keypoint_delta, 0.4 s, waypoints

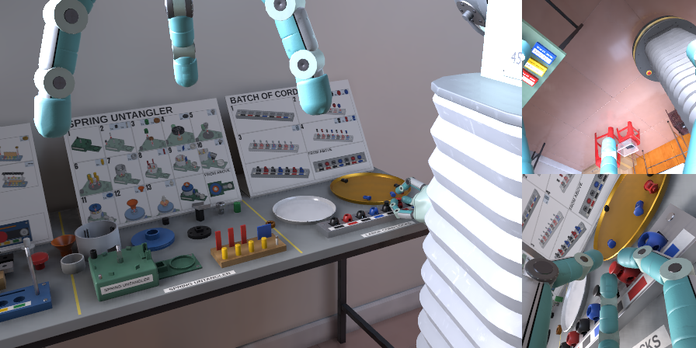R 325 507 1167, -41 16 90, 6 99 -15, 18, tips 0 -15 146, 16 9 147, -15 9 146. L -49 57 315, 0 100 0, -15 0 99, 142, tips 0 82 147, 71 -41 147, -71 -41 147. Base. Camera 553, -2 34 94, 100 5 0

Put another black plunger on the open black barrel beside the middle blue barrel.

R503488494500495500501504499t500498500i499500500 L500500500 B500500500
